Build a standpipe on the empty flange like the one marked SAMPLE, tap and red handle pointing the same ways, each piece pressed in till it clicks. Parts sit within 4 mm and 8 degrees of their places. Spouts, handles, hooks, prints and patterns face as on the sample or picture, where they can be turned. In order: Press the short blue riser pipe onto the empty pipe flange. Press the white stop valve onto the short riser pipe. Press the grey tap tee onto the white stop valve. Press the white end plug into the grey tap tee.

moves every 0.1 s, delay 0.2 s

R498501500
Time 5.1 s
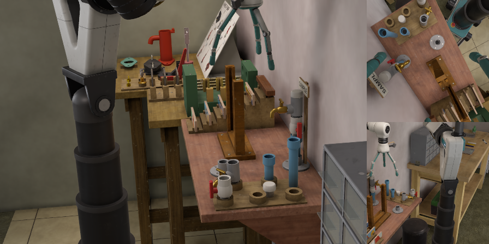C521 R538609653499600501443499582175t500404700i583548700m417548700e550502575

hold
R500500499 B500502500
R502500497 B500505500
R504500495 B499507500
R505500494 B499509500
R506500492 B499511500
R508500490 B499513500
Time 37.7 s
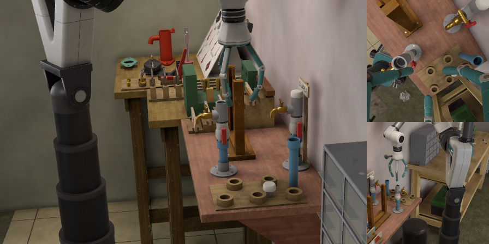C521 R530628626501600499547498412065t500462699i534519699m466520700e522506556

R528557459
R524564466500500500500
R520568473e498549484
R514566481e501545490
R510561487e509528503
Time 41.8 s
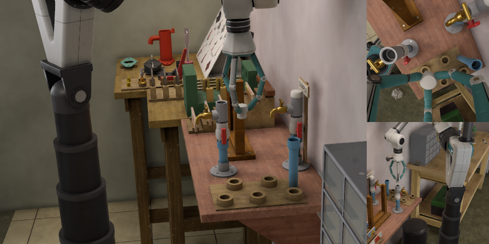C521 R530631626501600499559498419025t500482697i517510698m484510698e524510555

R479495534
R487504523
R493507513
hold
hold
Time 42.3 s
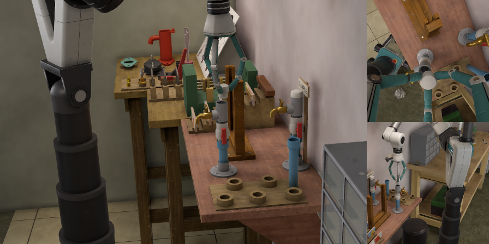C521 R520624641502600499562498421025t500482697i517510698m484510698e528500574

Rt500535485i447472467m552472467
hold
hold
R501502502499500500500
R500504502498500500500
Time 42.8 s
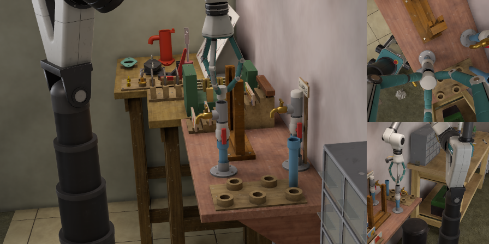C521 R519625643501600499562499421025t500482697i517511698m484510698e529500576

R500506503497500499500
R500507503497500499500
R500507503497499499500
R500507502
R500508502
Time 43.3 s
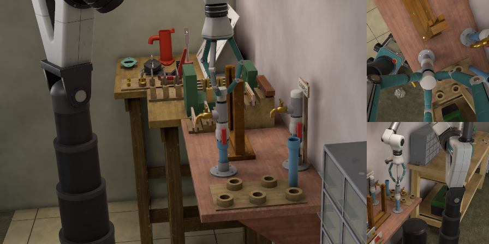C521 R519626643502600497562496421025t500482697i517511698m484510698e529500579

R500509502
R501509502t500534486m553473467
R501509502
R501509502
R500509502
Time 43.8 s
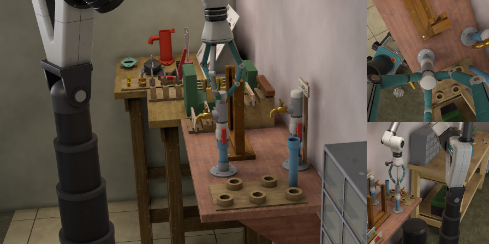C521 R519629643502600495562495422025t500482697i517511698m484510698e531500582

R500509502
R500509502
R501509502
R501510501
R501512501
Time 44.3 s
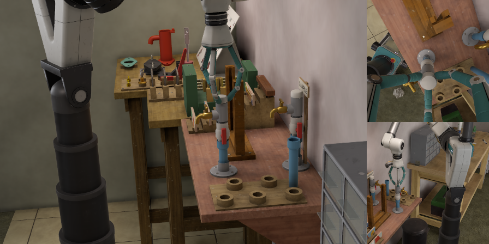C521 R519632643502600496562495422025t500482697i517511698m484510698e532501584

R501514501i447473468
R501515501t500537483i450470470m550470470
R501517501
R501502502500500500500
hold
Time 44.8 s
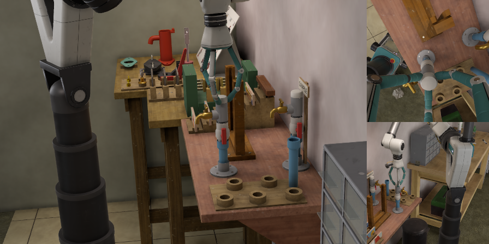C521 R519633643503600496562495422025t500483696i517511698m484511698e532502585

hold
hold
hold
hold
R501502501
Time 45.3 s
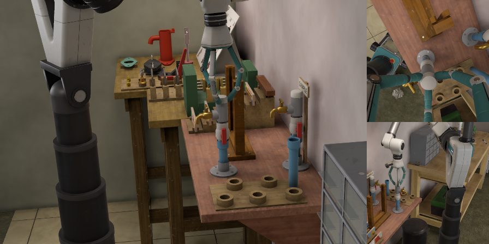C521 R519632643503600496562495422025t500483696i517511698m484510698e532501584

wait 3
R501501502t500528489i461477480m539477480
R501500502t500510497i486492495m514492495
R501498502t500499500i500500501m500500501
R500496502t500499500i501501500m499501500
R500491502t500499500i501501500m499501500
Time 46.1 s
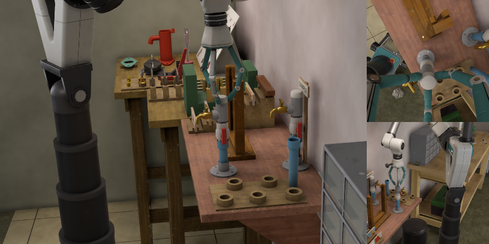C521 R519632643503600496562495422026t500482696i517510698m483510698e532501584

R500484502499501500500t500499499i501501499m499501499
R498474502t500494501i506503500m495503500
R495466502t500485502i511506500m488507500
R489461502t500480503i515508501m484509501
R482461502t500480502i515509501m484509501
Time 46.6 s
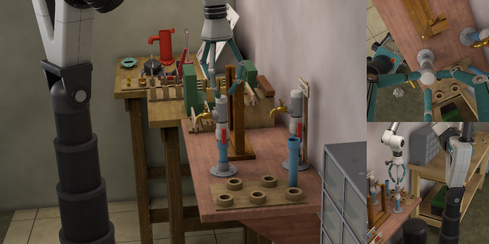C521 R519626643503600495562495422037t500476697i522513699m478513699e530499582

R475467502t500489501m490505500
R471475502i506503500
R473484502t500499500
R478491502500500501500
hold
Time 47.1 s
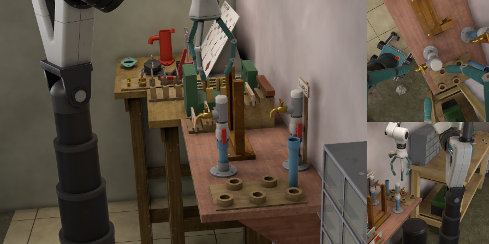C521 R510613643503600495562494422078t500454699i539523700m461523699e524492577

R494499502
hold
R500501502
hold
hold
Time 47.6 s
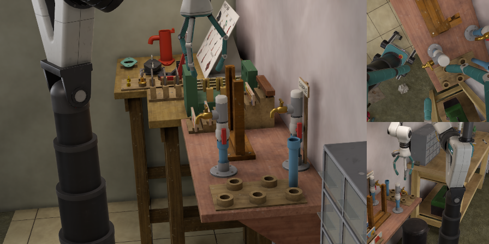C521 R506611643502600496562495422079t500454699i540523699m460523699e522490577

hold
hold
hold
hold
hold
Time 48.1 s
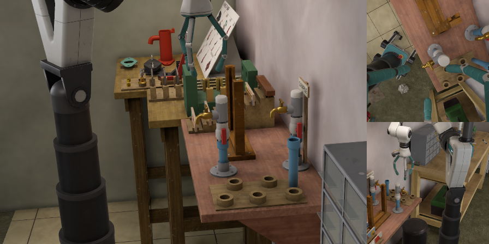C521 R506611642502600496562495422079t500454699i540523699m460523699e522490577

done
